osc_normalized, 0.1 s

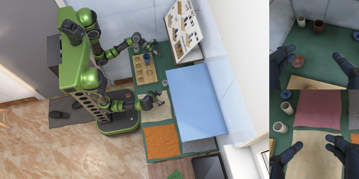R 459 -218 159, 52 8 -85, 15 -99 0, 50, tips 0 -34 145, 12 33 147, -12 33 147. L 538 223 157, 70 10 -71, 14 -99 0, 82, tips 0 50 146, 12 -49 147, -12 -49 147. Base. Camera 382 -832 1825, -6 40 -91, 98 -16 -13

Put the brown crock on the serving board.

[0.000, 0.000, 0.000, 0.000, 0.000, 0.000, 0.20, 0.000, 0.000, 0.000, 0.000, 0.000, 0.000, 0.000, 0.000, 0.000, 0.043, -0.001, -0.019, 0.000, 0.000, 0.000, -0.31, 0.000, 0.000, 0.000, 0.000, 0.007, 0.000, 0.000, 0.000, 0.000, 0.000, 0.000, 0.000]
